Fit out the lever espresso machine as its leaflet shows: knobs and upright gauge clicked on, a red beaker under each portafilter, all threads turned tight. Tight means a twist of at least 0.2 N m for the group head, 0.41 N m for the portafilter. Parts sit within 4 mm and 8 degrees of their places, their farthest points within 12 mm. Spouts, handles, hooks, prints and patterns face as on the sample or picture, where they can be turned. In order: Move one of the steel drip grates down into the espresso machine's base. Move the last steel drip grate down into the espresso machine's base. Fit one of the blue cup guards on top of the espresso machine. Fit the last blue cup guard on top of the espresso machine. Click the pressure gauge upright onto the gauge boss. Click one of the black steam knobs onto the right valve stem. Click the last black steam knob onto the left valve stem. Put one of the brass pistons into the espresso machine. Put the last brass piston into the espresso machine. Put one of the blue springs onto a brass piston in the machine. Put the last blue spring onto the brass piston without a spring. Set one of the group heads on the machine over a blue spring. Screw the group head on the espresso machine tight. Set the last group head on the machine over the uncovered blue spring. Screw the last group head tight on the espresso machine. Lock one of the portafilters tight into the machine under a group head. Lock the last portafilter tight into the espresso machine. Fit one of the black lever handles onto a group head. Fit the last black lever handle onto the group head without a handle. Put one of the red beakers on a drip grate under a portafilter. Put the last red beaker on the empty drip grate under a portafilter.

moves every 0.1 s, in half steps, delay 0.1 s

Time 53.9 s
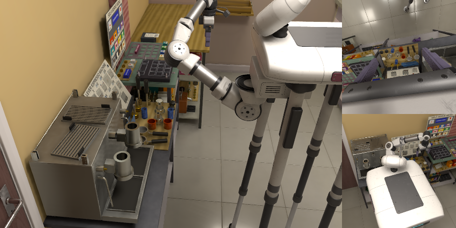C535 R548662636500600501493501400110e509646565

hold
B502497504
B508490514
B517480527
B524472538
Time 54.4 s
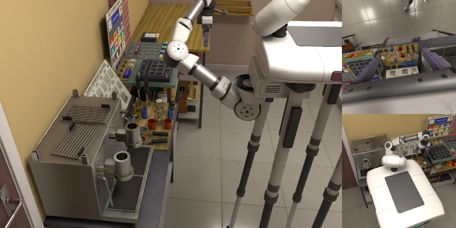C535 R544662635500600501496501400110e507646565

B528468545
B528468546
B526471542
B520476533
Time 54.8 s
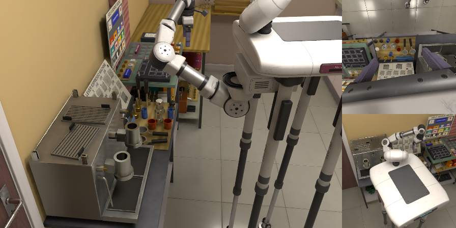C535 R520662636500600501509501400110e494646561

B513485521
hold
hold
hold
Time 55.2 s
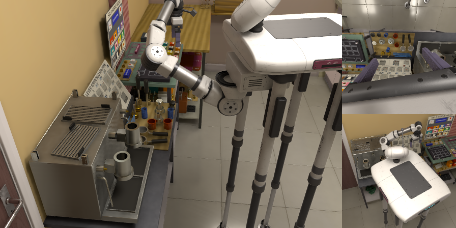C535 R510663635500600501514500401110e487646558

hold
hold
hold
hold
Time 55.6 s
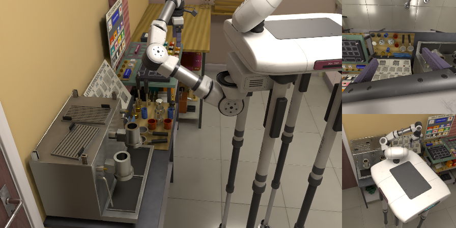C535 R511662635500600501514501401110e487646558

R492484494500492500460
R483472485500482502460
R468470470502468504460e513472461
R455476459502456504500e514472445
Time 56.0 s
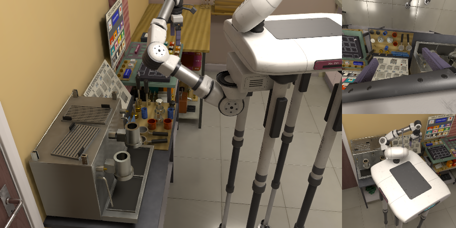C535 R509659633499600501523501403110e488644556

R447486453502448504460
R445494452502446504460
R445500452502446504460
R447502453502446504460
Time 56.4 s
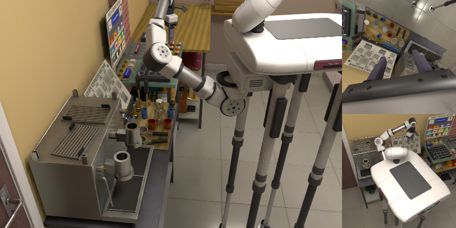C535 R497656623496600501557503418057e490640544

R447506451504446504473
R445510450504446504500
R443514450504446504500
R443516450504446504500
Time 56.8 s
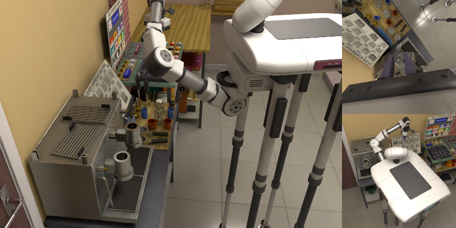C535 R485658613493600501585507447023e492639532

R443522450506446504500
R443526450506448506500
R443530450506448504500
R445532450506446504500
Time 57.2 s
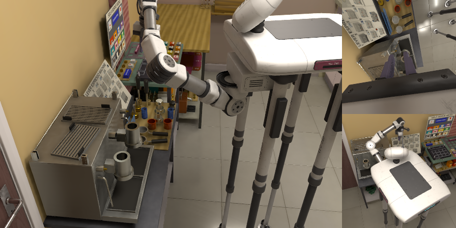C535 R473662602488599502598512484023e495639520

R445536450508446505500e507518456
R445538452508446505500e492536461
R447540455508448505500e492538463
R449542457508448505500
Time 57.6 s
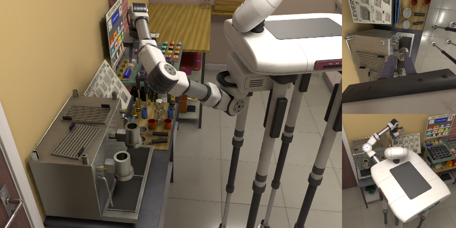C535 R461670592485599502596514525023e496644511

R451542457508446505500
R451540457510446505500
R453540459510448505500
R453542459510448505500
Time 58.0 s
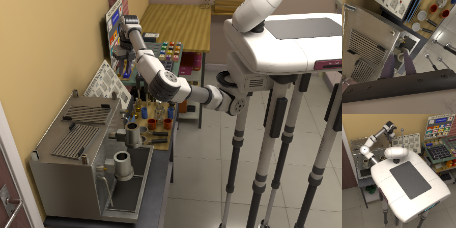C535 R450679583482598502578513561023e497648504

R452542461512448505500
R454542461512448505500e498534476
R454542461512448505500e489548477
R454544463512448505500e493542480
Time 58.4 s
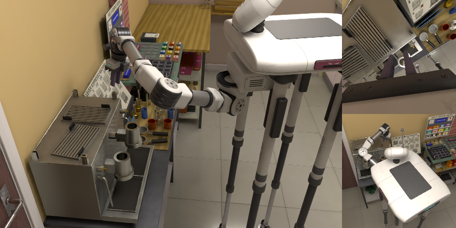C535 R440688575478598503549509587023e498652498

R456546465512448503500
R460548467512452503500
R471544478508468503500
R485534489504484502500
